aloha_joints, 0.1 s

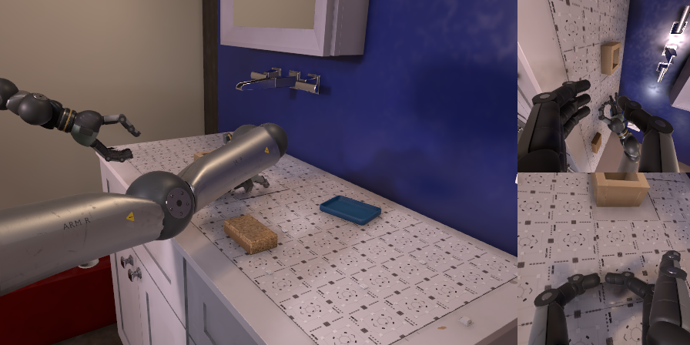R joints 79 -15 -24 26 -70 -34 103, 710 210 909, 20 67 -72, 98 -8 19, 6, tips 0 -14 129, 23 90 139, 0 9 131, -23 89 139. L joints 69 113 -66 136 -26 -9 -75, 514 422 1003, 89 -15 -43, 43 -7 90, 40, tips 0 30 145, 23 -28 146, 0 -28 147, -23 -28 146. Torso joints 583. Camera 227 -668 1311, 51 79 -34, 85 -53 3
[1.210, 1.978, -1.151, 2.376, -0.445, -0.163, -1.312, 0.32, 0.000, 0.030, 0.145, 0.023, -0.028, 0.146, 0.000, -0.028, 0.147, -0.023, -0.028, 0.146, 1.376, -0.267, -0.420, 0.450, -1.216, -0.590, 1.790, 0.05, 0.000, -0.014, 0.129, 0.023, 0.090, 0.139, 0.000, 0.009, 0.131, -0.023, 0.089, 0.139, 0.583]

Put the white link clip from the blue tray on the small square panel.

[1.210, 1.978, -1.151, 2.376, -0.445, -0.163, -1.312, 0.32, 0.000, 0.030, 0.145, 0.023, -0.029, 0.146, 0.000, -0.029, 0.146, -0.023, -0.028, 0.147, 1.372, -0.267, -0.422, 0.456, -1.216, -0.592, 1.793, 0.00, 0.000, -0.011, 0.127, 0.023, 0.095, 0.135, 0.000, 0.005, 0.129, -0.023, 0.089, 0.139, 0.582]
